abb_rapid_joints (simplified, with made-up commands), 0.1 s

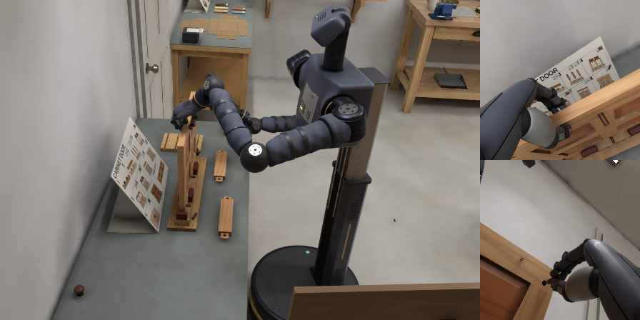R joints -30 13 2 124 39 38 -35, 430 -307 329, 97 -25 0, 0 0 100, 0, tips 15 40 124, 23 54 125, 6 55 125, -10 43 56, -22 42 51. L joints 76 10 -66 94 48 -86 62, 557 -87 360, -4 -17 -99, -97 26 0, 18, tips 15 -30 124, 24 -62 126, 6 -63 126, -10 -43 56, -22 -41 51. Torso joints 791. Base. Camera 759 1440 1268, -22 -80 -56, -97 23 5
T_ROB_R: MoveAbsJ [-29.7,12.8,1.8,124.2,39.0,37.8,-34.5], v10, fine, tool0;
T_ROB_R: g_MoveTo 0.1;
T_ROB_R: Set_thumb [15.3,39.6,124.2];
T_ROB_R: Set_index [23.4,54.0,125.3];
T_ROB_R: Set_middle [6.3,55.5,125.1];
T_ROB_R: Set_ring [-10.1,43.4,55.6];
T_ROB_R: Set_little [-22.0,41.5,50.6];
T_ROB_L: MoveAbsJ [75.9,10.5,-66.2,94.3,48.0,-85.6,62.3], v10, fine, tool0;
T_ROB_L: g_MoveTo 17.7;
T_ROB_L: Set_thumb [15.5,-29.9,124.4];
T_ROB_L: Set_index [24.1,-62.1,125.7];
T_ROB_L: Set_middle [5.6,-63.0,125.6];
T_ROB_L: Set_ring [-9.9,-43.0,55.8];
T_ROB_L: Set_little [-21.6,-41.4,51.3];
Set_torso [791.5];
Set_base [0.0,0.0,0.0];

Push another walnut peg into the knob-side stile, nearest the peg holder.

T_ROB_R: MoveAbsJ [-29.1,12.9,1.6,123.6,38.7,38.3,-34.4], v30, fine, tool0;
T_ROB_R: g_MoveTo 0.0;
T_ROB_R: Set_thumb [15.5,49.8,120.8];
T_ROB_R: Set_index [22.1,48.7,123.4];
T_ROB_R: Set_middle [6.0,49.6,122.3];
T_ROB_R: Set_ring [-10.2,43.7,55.5];
T_ROB_R: Set_little [-21.7,41.5,50.6];
T_ROB_L: MoveAbsJ [75.9,10.5,-66.2,94.3,48.0,-85.5,62.2], v10, fine, tool0;
T_ROB_L: g_MoveTo 2.6;
T_ROB_L: Set_thumb [16.0,-40.7,121.5];
T_ROB_L: Set_index [22.8,-53.9,123.3];
T_ROB_L: Set_middle [5.5,-59.7,124.5];
T_ROB_L: Set_ring [-10.1,-42.4,56.1];
T_ROB_L: Set_little [-21.1,-41.1,51.8];
Set_base [0.0,-0.1,0.0];
